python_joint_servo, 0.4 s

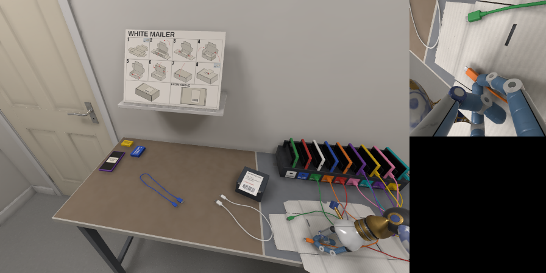R joints 98 94 93 108 119 -83 -73, 393 -176 29, 8 56 -83, -10 -82 -56, 12, tips 0 28 100, 7 3 144, -6 4 144. Torso joints 530. Base. Camera 26 165 719, 79 13 -60, 17 -99 0
arm.servo_j([1.709, 1.642, 1.617, 1.893, 2.084, -1.450, -1.281])
arm.gripper.move(0.012)
arm.move_thumb(0.000, 0.028, 0.100)
arm.move_index(0.007, 0.003, 0.144)
arm.move_middle(-0.006, 0.004, 0.144)
torso.move(0.530)
base.move(0.000, 0.000, 0.000)

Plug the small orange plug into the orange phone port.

arm.servo_j([1.707, 1.620, 1.641, 1.895, 2.111, -1.462, -1.269])
arm.gripper.move(0.000)
arm.move_thumb(0.000, 0.029, 0.102)
arm.move_index(0.002, 0.002, 0.142)
arm.move_middle(-0.002, 0.003, 0.142)
